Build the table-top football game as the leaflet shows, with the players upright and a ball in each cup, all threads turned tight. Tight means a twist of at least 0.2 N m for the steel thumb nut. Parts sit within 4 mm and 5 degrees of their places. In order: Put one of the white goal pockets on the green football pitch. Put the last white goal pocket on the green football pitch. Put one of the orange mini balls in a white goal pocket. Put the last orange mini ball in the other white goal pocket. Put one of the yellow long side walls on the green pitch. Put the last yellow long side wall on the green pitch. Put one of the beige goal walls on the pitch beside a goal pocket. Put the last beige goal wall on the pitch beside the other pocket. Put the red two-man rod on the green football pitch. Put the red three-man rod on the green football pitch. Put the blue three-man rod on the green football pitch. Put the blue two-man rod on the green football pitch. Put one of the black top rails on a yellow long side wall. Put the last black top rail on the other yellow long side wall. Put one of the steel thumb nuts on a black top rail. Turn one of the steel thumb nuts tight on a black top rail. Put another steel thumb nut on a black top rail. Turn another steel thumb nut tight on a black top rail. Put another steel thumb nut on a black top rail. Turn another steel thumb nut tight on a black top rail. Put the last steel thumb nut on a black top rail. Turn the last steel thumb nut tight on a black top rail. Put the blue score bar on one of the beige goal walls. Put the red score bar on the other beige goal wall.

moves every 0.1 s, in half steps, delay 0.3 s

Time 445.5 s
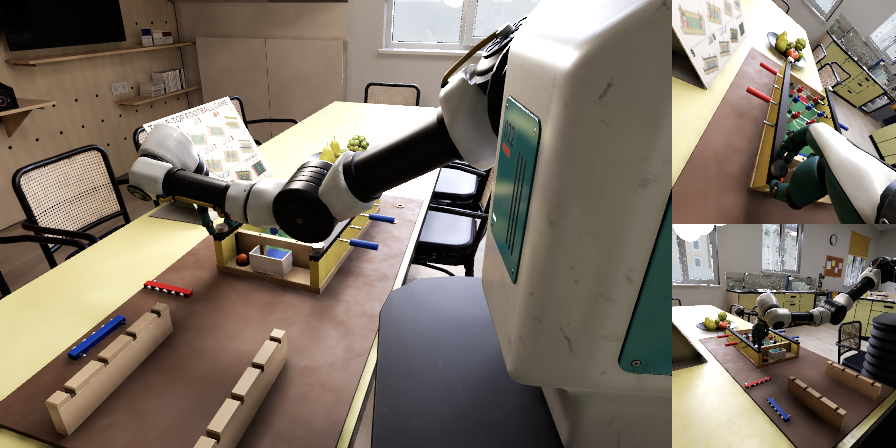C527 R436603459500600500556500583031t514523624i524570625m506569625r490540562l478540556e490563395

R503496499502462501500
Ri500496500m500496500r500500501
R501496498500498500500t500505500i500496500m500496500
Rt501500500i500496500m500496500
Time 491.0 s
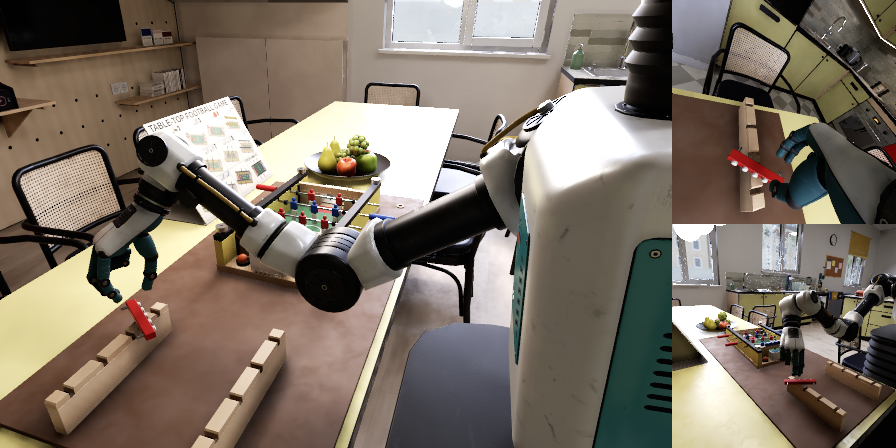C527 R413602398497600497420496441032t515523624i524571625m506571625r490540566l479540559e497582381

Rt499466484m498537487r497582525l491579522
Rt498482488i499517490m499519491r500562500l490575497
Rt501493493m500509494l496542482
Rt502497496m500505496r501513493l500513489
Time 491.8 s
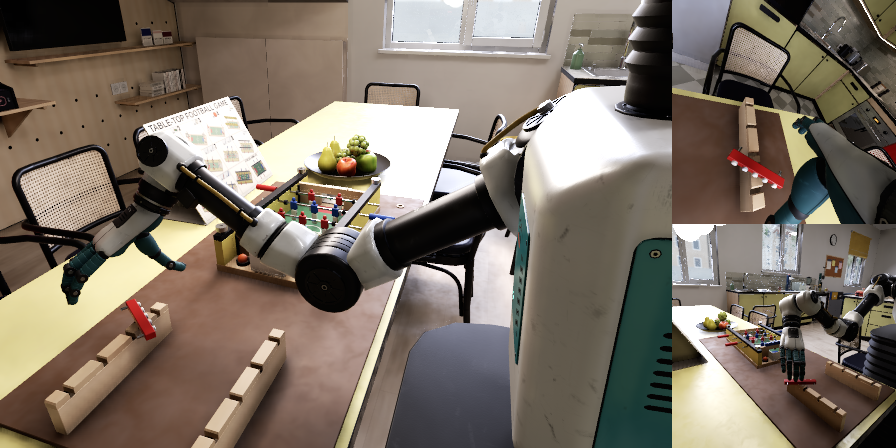C527 R413602398497600497419496441096t515464607i521630607m504630609r487628607l470622587e497582381

R508500498464546507500t500503503i500496504m500496504r500496503l501498502
R508500498459552507500t500502501i500499500m500499500
R509502496457554508500t500505503i500498501m500499500r500496503l501497503
R507502495458554509500t500503503i500499501m500499501
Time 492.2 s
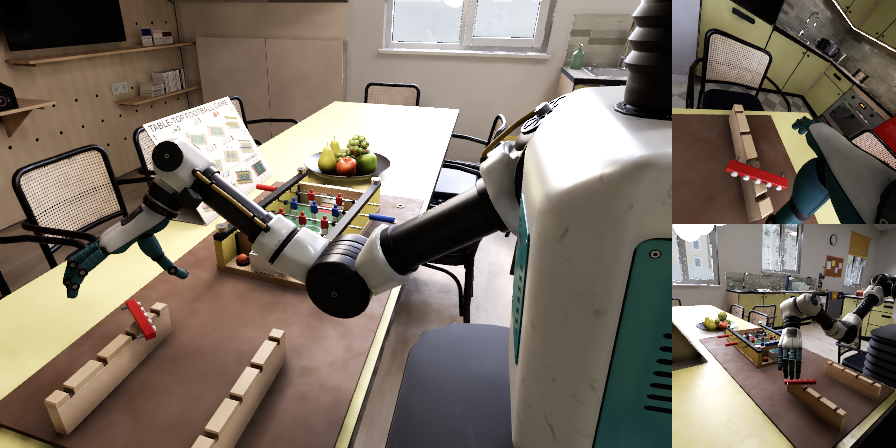C527 R414602397494598483410487458096t515466608i521627609m504629610r487629607l470623586e501585382

R507502495459554507500t500501501i500498502r500496503l501497503
R507502495458554506500t500498499i500497503m500497503
R508504493458554506500t500503502i500495504m500495504r500496503l500498503
R511504492459552507500i500495504m500495504l500498502
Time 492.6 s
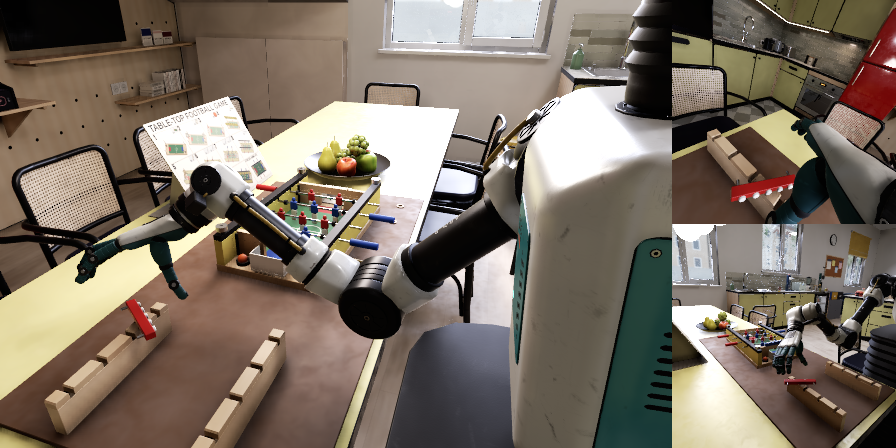C527 R414602396480591463403476495096t515470611i521625611m504627611r487624610l471620589e513595383

R509502491458552509500i500495504m500495504r500497503l500497503
R509504491458554509500t500503502i500496503m500495504r500498502
R508504490459552507500i500497502m500496503r500497502l500499501
R508502490468542505500t500503502i500498501
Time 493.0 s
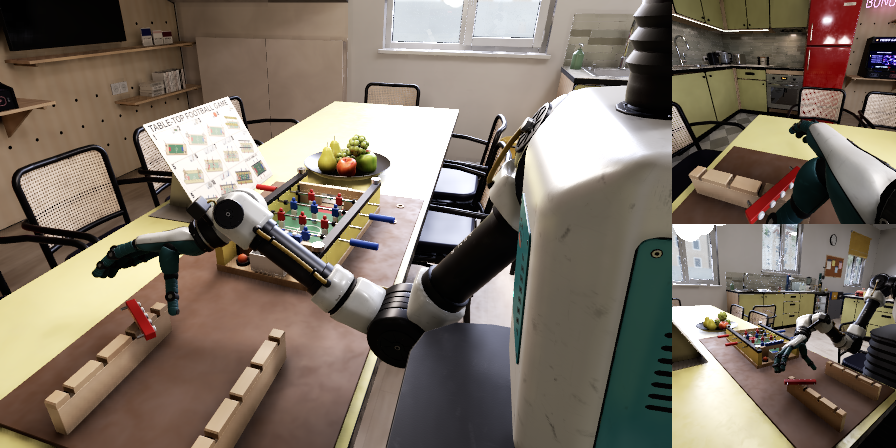C527 R415603395456574449412478543096t515472614i521620615m504621616r487620613l472615594e523604377

R505500491476530503500t500503502
R503500495487516502500t500502501i500497501m500498500
Rt500499500i500499500m500499500
Rt500501500
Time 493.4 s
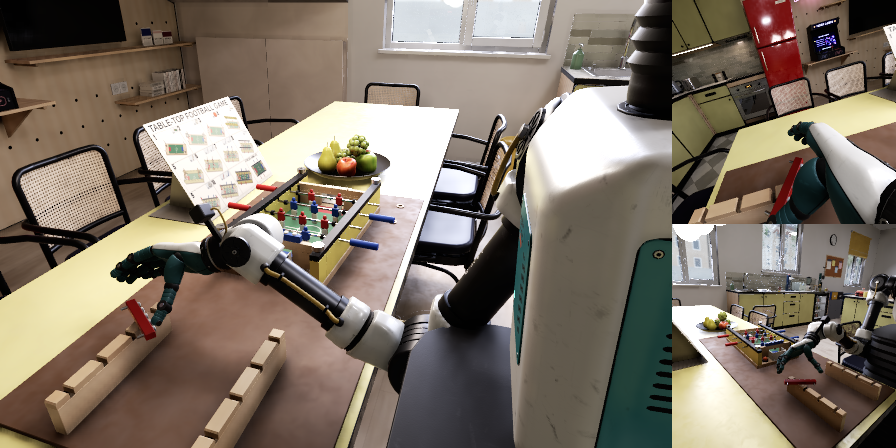C527 R416603394436558450432489573096t515476616i521616618m504617619r488617615l472614595e529608364

Rt500505502i500499501m500499501
Rt500509504i500496502m500498501
R501496498500500500500
R501500498t500496499i500502499m500502500
R501514498m500502499
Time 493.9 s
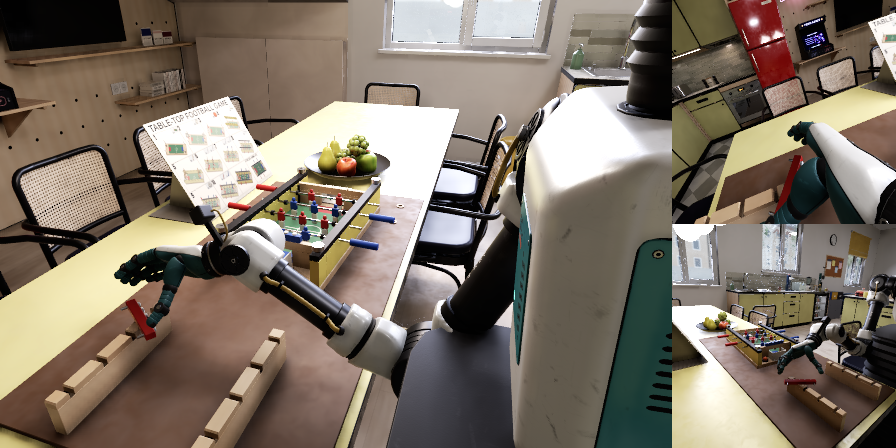C527 R416604394433556451436491576096t515478617i521615618m504616619r488617615l472614595e529609361

R502532497
R502540497
R501536498i500501500
R501522498
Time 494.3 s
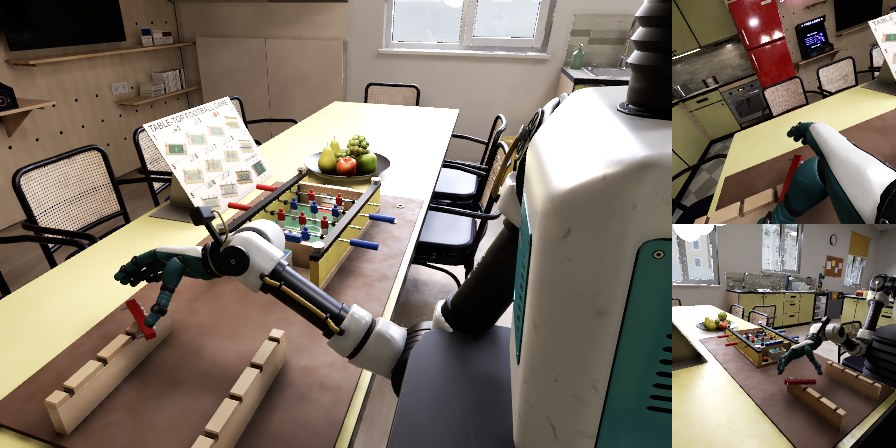C527 R416604394433556451436491576096t515481619i521613619m504615620r488617615l472614595e530609361

hold
hold
hold
Rt500505503i500494504m500496503r500496503l500495504
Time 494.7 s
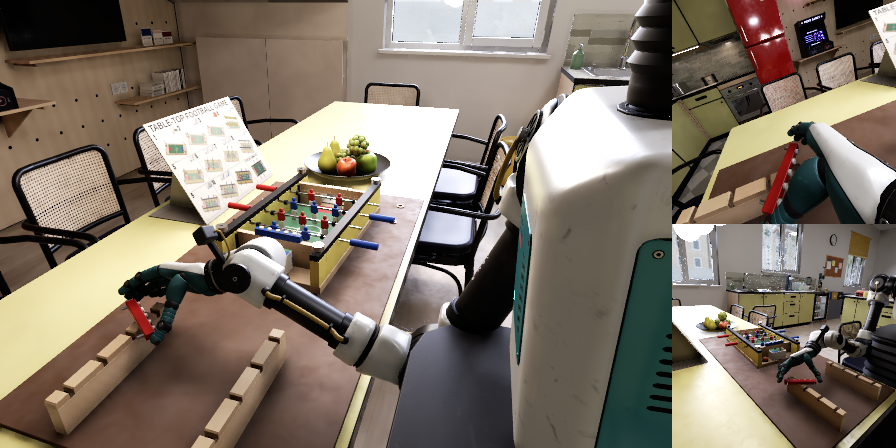C527 R416612394434556450436492576096t515478618i521616618m504616619r488617615l472614595e532610361

hold
Rt500506503i500492504m500496503r500495503
Rt500506503m500495503r500495503l500495503
Rm499500500r500495503
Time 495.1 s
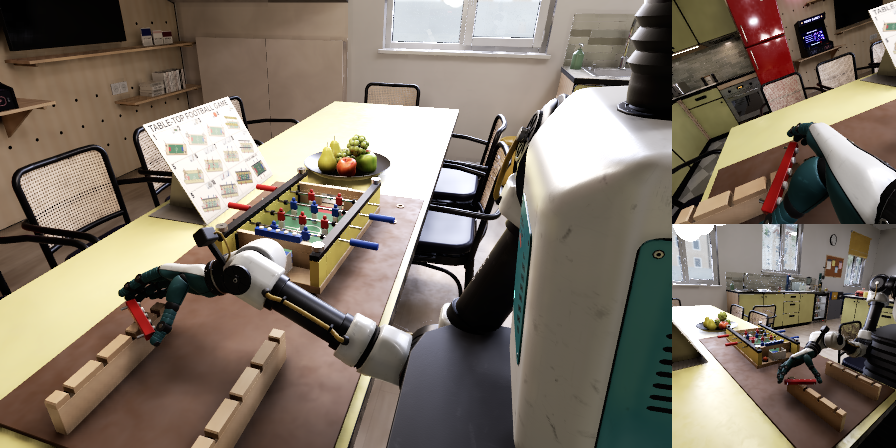C527 R416612393433556451436492576096t515480619i521614620m504614621r488615617l472611598e532610361

Rt500507502i500496502m500498500
Rt500509502i500495502m500497500r500494501l500497502
Rt500506501
R501490498i500497501m500495501
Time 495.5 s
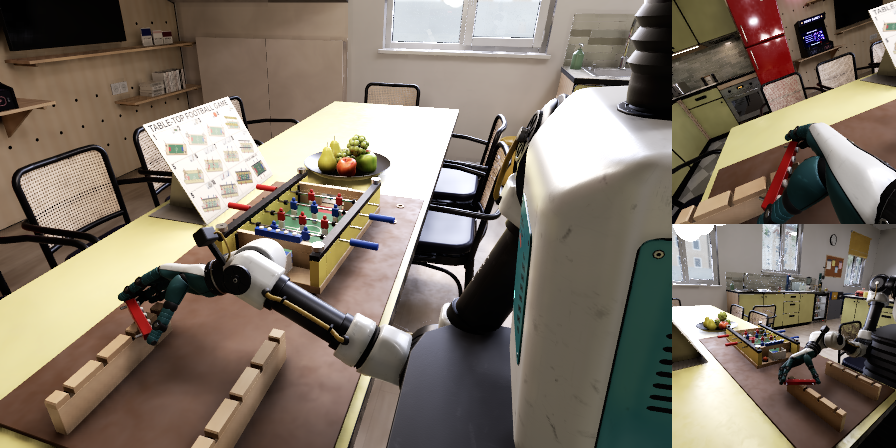C527 R416612393433556450436492576096t515485622i521607623m504612623r488609621l472605601e532610361

R501478498m500494502r500498500l500498501
R501468498
R501464498t499507503i500495501m501491503r500494500l500496502
R501472498t499506502m501492502l500496502
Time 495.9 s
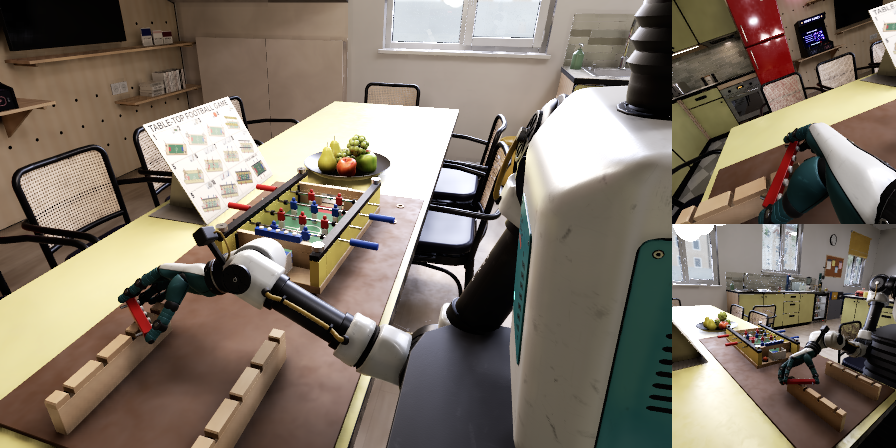C527 R416612394434556450436492576096t515489623i521602625m504611623r488604621l472603603e532610361

Rt499505502i500498500
hold
hold
Rt500506502i500501500
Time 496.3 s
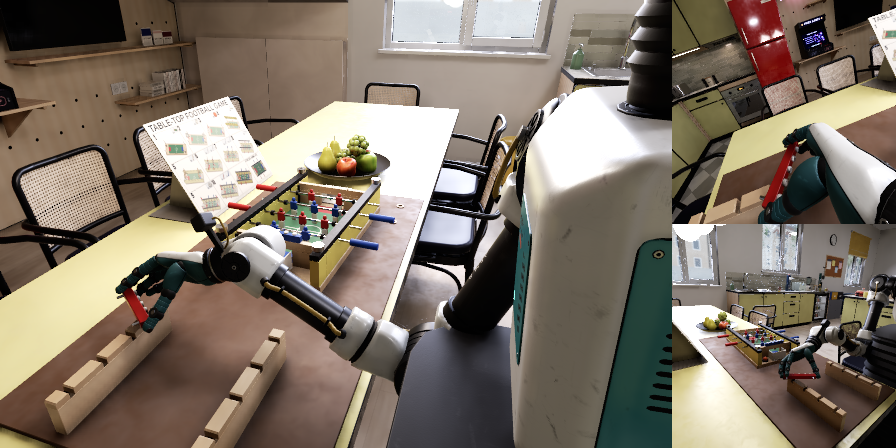C527 R416606394433556450436492576096t515488623i521597626m504611624r488598621l472598605e530609361

R501492498m500493502
R503472499501500498500t500506502i500501500
R506450506504500497500
R518436529508496493500t500505502m500493501
R535438556515494490500
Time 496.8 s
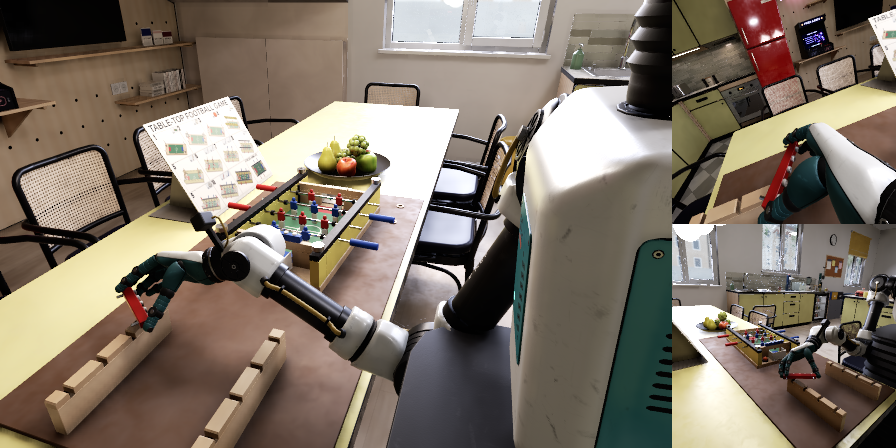C527 R416606394434556450436492576096t514487623i521599626m504611624r488597621l472598606e530609361

R548456579520492484500
R554480589524492481500
R555492595524492481500
R556496593524490481500
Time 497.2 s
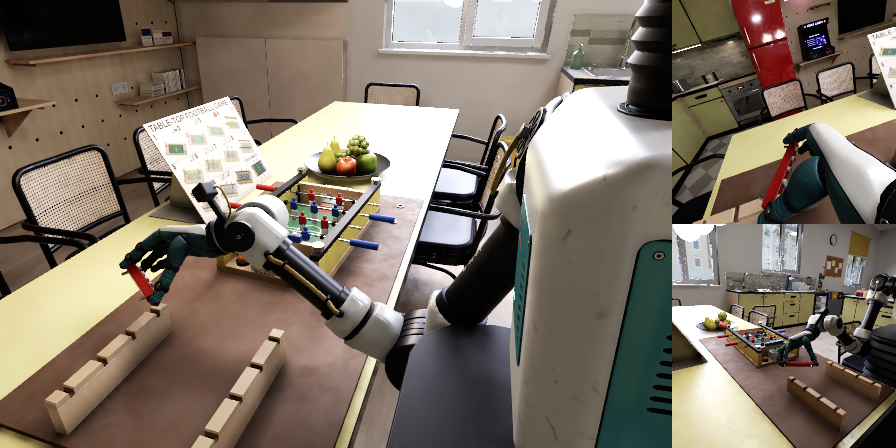C527 R420596400437561453434490575096t515487623i521600626m504610624r488597621l472598606e528608369

R555496590525490480500
R554496592527492481500
R554494592526492482500
R554496592526492482500
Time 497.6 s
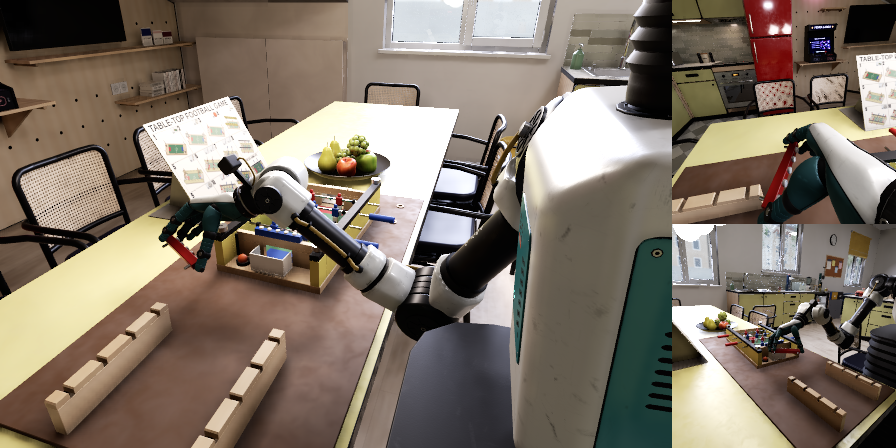C527 R429594417447574459429488570096t515487623i521600626m504610624r488597621l472598606e536603392

R556496593525492480500
R556496593525492480500
R554496592527490481500
R554498589526490482500
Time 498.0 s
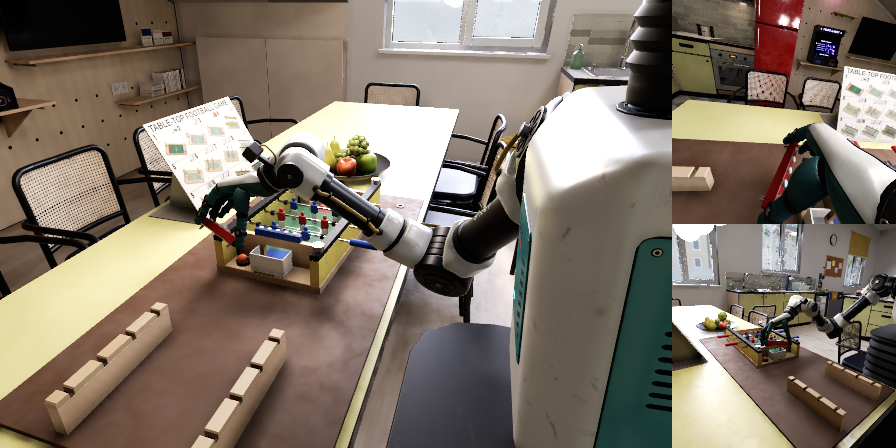C527 R442595439462588473422485561096t515487623i521600626m504610624r488597621l472598606e546594410

R555498590527492481500
R555496590527492481500
R554496592527492481500
R555496590524492481500
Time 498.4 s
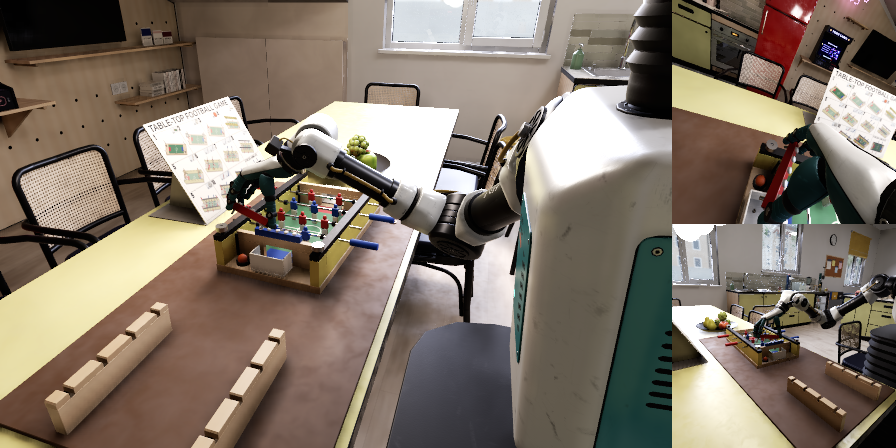C527 R453595456474596485417486554096t515487623i521600626m504610624r488597621l472598606e554584422

R557498591524492481500
R557498591527492481500
R555500590527492481500
R555498590527492481500
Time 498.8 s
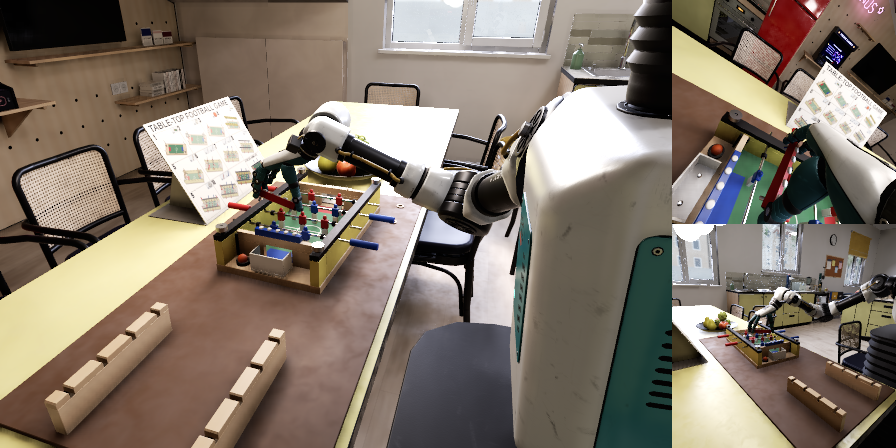C527 R464595476488599502413489547096t515487623i521600626m504610624r488597621l472598606e558576428

R555498590525492480500
R555498590525490480500
R555500590527490481500
R556502588526492482500
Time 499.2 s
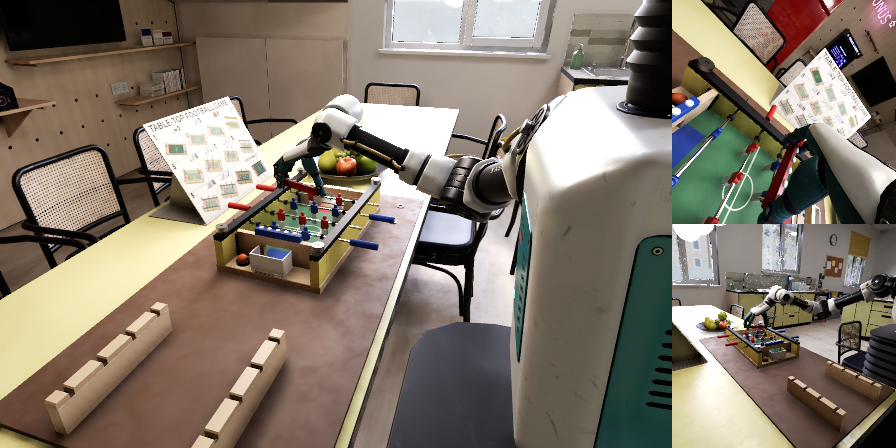C527 R477596499503598521408494539096t515487623i521600626m504610624r488597621l472598606e558571431

R555508586526492482500
R549516577523492483500
R531530547516494488500
R512538516
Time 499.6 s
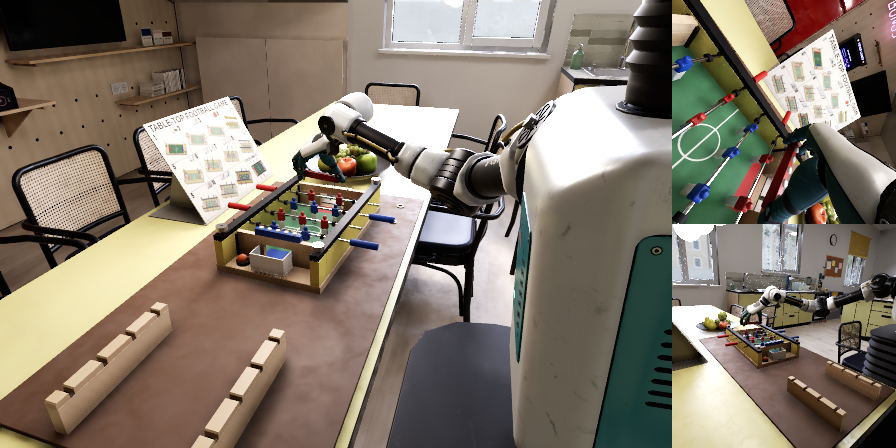C527 R489597518513592538406500533096t515487623i521600626m504610624r488597621l472598606e554568432

R504528497
hold
hold
R500494496
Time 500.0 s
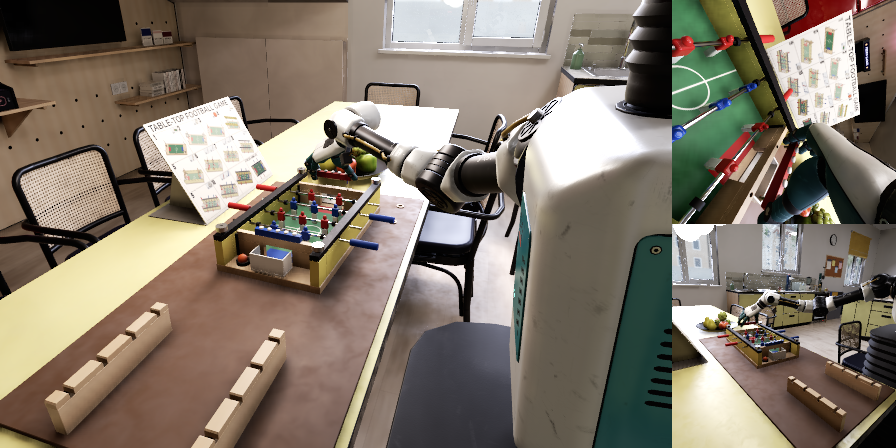C527 R496601530519586548404505529096t515487623i521600626m504610624r488597621l472598606e548567432

hold
hold
hold
hold
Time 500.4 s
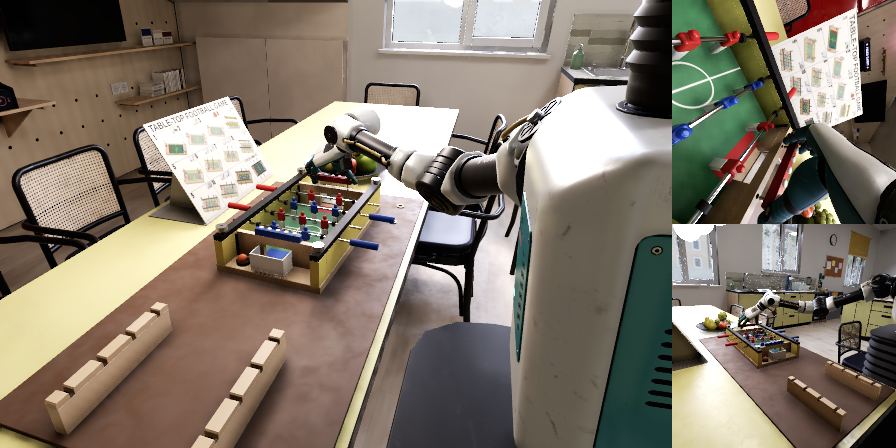C527 R496604530519585548404505529096t515487623i521600626m504610624r488597621l472598606e548568432

R501494494
hold
R503494495
hold
hold
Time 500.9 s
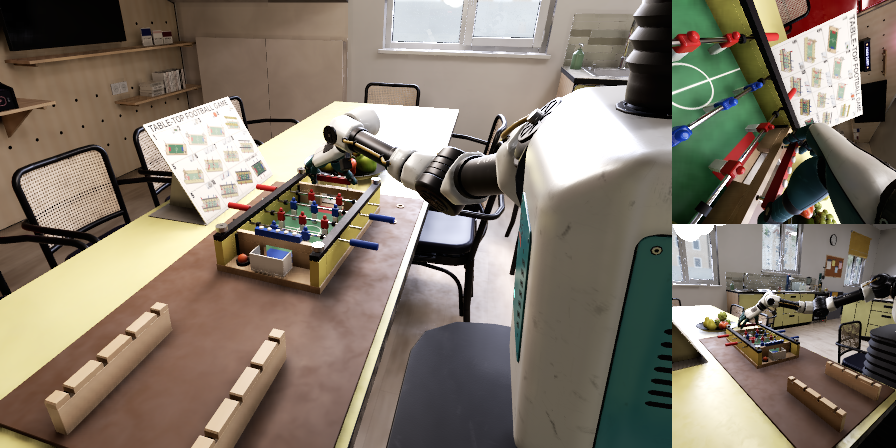C527 R495604530519586548404505529096t515487623i521600626m504610624r488597621l472598606e548568431

hold
R502498497502498501500
R502500497
hold
hold
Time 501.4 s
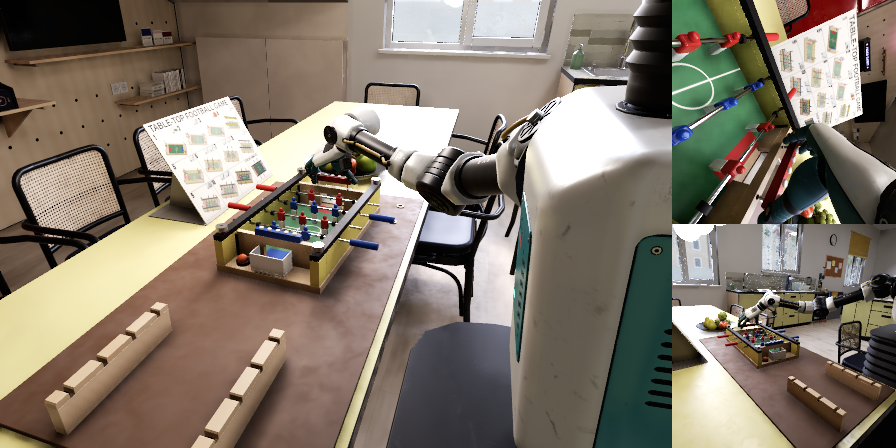C527 R496604530519585548404505529096t515487623i521600626m504610624r488597621l472598606e548568431

hold
R500496496503498499500
R500498496504498497500
hold
hold
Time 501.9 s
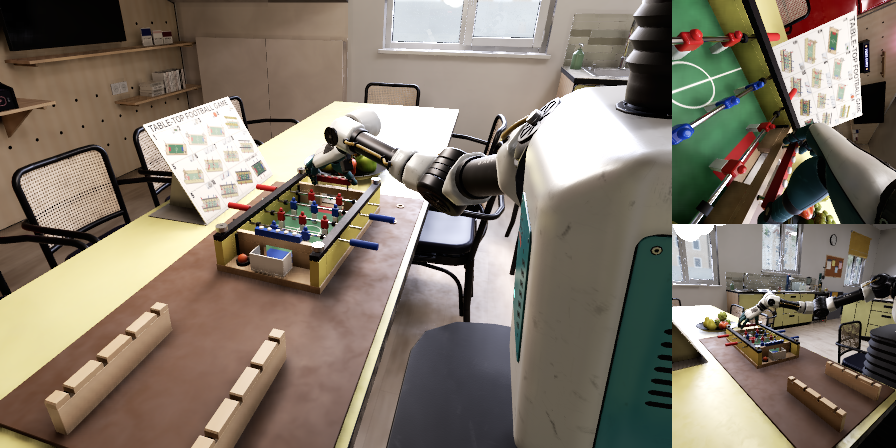C527 R496605530518585549404504528096t515487623i521600626m504610624r488597621l472598606e549568431

R504494497502500501500
hold
hold
hold
